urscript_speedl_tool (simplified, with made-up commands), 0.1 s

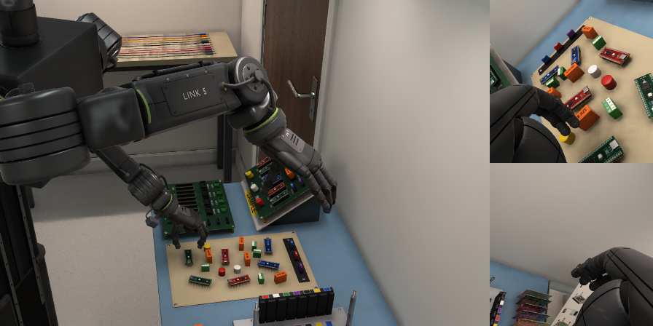R 96 517 726, 0 100 0, 97 0 -24, 81, tips 13 -10 103, 18 89 104, 3 90 105, -11 90 102, -24 88 86. L -113 967 1129, 0 100 0, -98 0 -18, 42, tips 13 -12 105, 20 -67 106, 5 -67 105, -8 -33 56, -18 -33 50. Base. Camera 1020, 2 54 84, 100 -3 0

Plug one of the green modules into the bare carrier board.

right: speedl(in_tool([0.000, 0.000, 0.000, 0.00, 0.00, 0.00]), a=5)
right: rq_move(0)
right: set_thumb([0.000, 0.000, 0.000])
right: set_index([0.000, 0.000, 0.000])
right: set_middle([0.000, 0.000, 0.000])
right: set_ring([0.000, 0.000, 0.000])
right: set_little([0.000, 0.000, 0.000])
left: speedl(in_tool([0.003, -0.004, 0.003, 0.00, 0.00, 0.00]), a=5)
left: rq_move(127)
left: set_thumb([0.000, 0.000, 0.000])
left: set_index([0.000, 0.014, 0.000])
left: set_middle([0.000, 0.000, 0.000])
left: set_ring([0.000, 0.000, 0.000])
left: set_little([0.000, 0.000, 0.000])
set_base([0.000, 0.000, 0.00])
